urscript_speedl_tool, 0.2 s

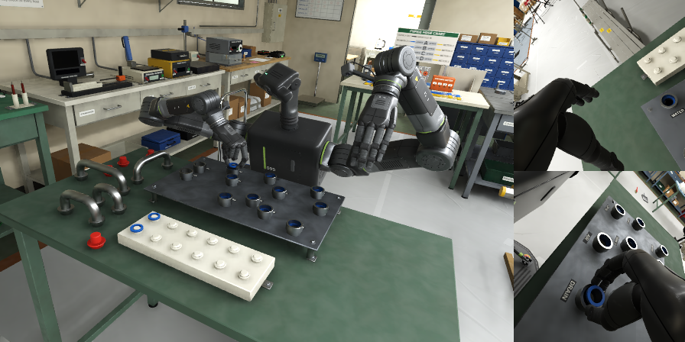R -40 469 1043, 0 100 0, 91 0 -43, 29, tips 15 24 124, 24 67 125, 6 68 126, -10 43 56, -22 41 51. L 267 276 724, 0 100 0, 44 0 90, 96, tips 15 12 123, 21 -106 124, 4 -106 125, -13 -107 122, -28 -104 102. Base. Camera 1411, 4 43 90, 100 -8 0

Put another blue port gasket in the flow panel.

speedl(in_tool([-0.001, 0.001, -0.016, 0.00, 0.00, 0.00]), a=5) # right
rq_move(157) # right
set_thumb([0.000, -0.024, 0.000]) # right
set_index([-0.002, 0.027, 0.001]) # right
set_middle([0.000, 0.030, 0.001]) # right
set_ring([0.001, -0.006, 0.006]) # right
set_little([-0.002, -0.005, 0.005]) # right
speedl(in_tool([0.000, 0.000, 0.000, 0.00, 0.00, 0.00]), a=5) # left
rq_move(0) # left
set_thumb([0.000, 0.000, 0.000]) # left
set_index([0.000, 0.000, 0.000]) # left
set_middle([0.000, 0.000, 0.000]) # left
set_ring([0.000, 0.000, 0.000]) # left
set_little([0.000, 0.000, 0.000]) # left
set_base([0.000, 0.000, 0.00])
